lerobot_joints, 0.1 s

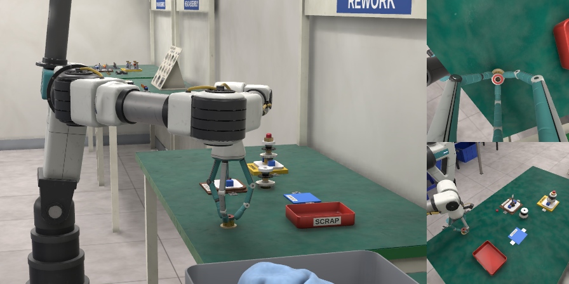R joints 97 57 -92 123 -92 88 -54, 413 -173 28, 0 0 -100, 49 -87 0, 27, tips 0 -20 199, 17 10 199, -18 10 199. Torso joints 249. Camera -47 -1779 533, 25 95 -19, 97 -26 0
{"j1.pos": 96.7, "j2.pos": 57.1, "j3.pos": -91.6, "j4.pos": 122.7, "j5.pos": -91.7, "j6.pos": 88.2, "j7.pos": -53.6, "grip.pos": 16, "thumb_x.pos": 0.0, "thumb_y.pos": -19.9, "thumb_z.pos": 199.1, "index_x.pos": 17.1, "index_y.pos": 10.4, "index_z.pos": 199.3, "middle_x.pos": -17.5, "middle_y.pos": 10.1, "middle_z.pos": 199.1, "t1.pos": 249.3}

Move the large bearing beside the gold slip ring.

{"j1.pos": 97.7, "j2.pos": 57.1, "j3.pos": -91.0, "j4.pos": 122.7, "j5.pos": -90.5, "j6.pos": 89.2, "j7.pos": -53.6, "grip.pos": 17, "thumb_x.pos": 0.0, "thumb_y.pos": -21.9, "thumb_z.pos": 199.1, "index_x.pos": 17.5, "index_y.pos": 11.0, "index_z.pos": 199.3, "middle_x.pos": -17.9, "middle_y.pos": 10.8, "middle_z.pos": 199.1, "t1.pos": 249.3}
